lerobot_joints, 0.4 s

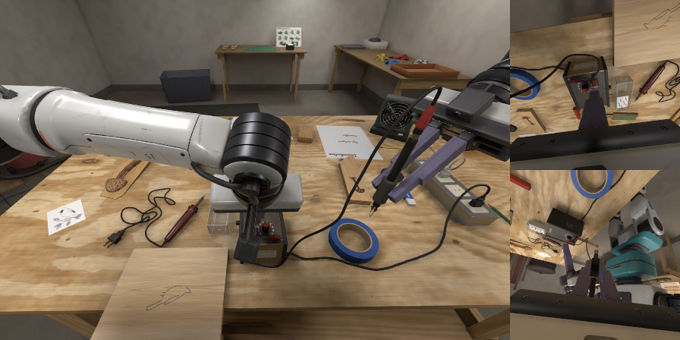R joints 98 63 -82 91 -36 97 104, 385 -207 250, -33 69 -64, -90 -43 0, 18. L joints 102 14 -94 113 -103 89 -79, 430 -1 121, 41 1 -91, -2 100 0, 0. Torso joints 391. Base. Head 0 39. Camera 155 0 471, 78 0 -63, 0 -100 0
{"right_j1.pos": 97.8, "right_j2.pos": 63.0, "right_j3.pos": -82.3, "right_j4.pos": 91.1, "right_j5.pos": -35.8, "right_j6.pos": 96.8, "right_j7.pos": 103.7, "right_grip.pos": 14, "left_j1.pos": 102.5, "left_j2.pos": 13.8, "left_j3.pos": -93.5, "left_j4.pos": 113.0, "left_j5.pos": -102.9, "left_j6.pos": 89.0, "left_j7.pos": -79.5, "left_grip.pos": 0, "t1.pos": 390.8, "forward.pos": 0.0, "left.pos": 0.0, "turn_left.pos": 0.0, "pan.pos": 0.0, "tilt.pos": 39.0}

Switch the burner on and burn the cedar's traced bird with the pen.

{"right_j1.pos": 97.8, "right_j2.pos": 62.9, "right_j3.pos": -82.3, "right_j4.pos": 90.9, "right_j5.pos": -35.8, "right_j6.pos": 96.9, "right_j7.pos": 103.6, "right_grip.pos": 0, "left_j1.pos": 100.5, "left_j2.pos": 13.9, "left_j3.pos": -96.5, "left_j4.pos": 115.1, "left_j5.pos": -107.6, "left_j6.pos": 87.6, "left_j7.pos": -76.7, "left_grip.pos": 0, "t1.pos": 390.8, "forward.pos": 0.0, "left.pos": 0.0, "turn_left.pos": 0.0, "pan.pos": 0.0, "tilt.pos": 38.9}
